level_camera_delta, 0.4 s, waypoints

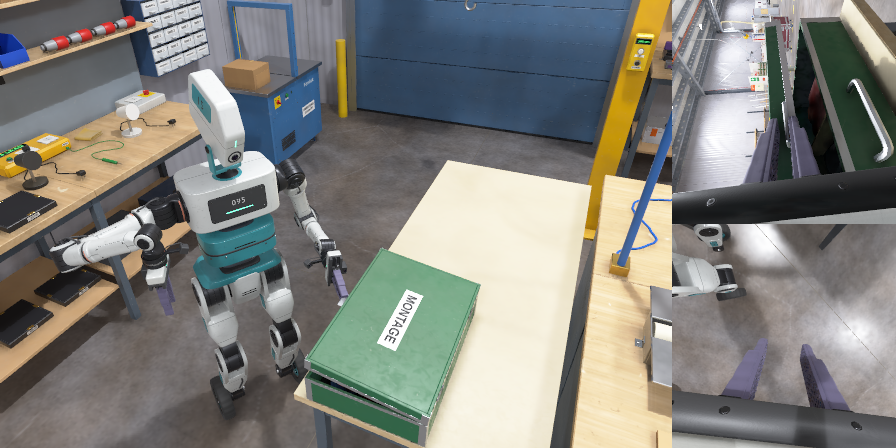R -554 1052 1115, 0 100 0, 18 0 -98, 45. L -21 1152 1235, 24 8 -97, -11 99 6, 14. Base. Camera 1319, -2 57 82, 100 4 0

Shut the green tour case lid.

R500500500 L498508502498501497499
